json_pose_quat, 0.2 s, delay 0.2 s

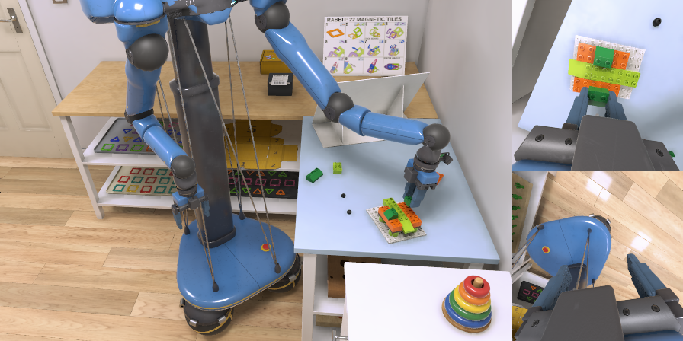R 180 -212 734, 0 0 -100, 0 -100 0, 94. L 648 323 866, -5 -13 -99, -94 33 1, 31. Base. Camera 1236 -593 1756, -68 42 -60, 56 83 -5
{"right": {"position": [0.180, -0.212, 0.734], "rotation": [0.000, -1.000, 0.000, 0.000], "gripper": 0.094}, "left": {"position": [0.648, 0.323, 0.866], "rotation": [0.058, 0.576, -0.815, 0.036], "gripper": 0.031}, "base": [0.000, 0.000, 0.000]}

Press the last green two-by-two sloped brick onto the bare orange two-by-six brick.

{"right": {"position": [0.180, -0.212, 0.735]}, "left": {"position": [0.648, 0.322, 0.864], "rotation": [0.057, 0.575, -0.816, 0.037], "gripper": 0.000}}
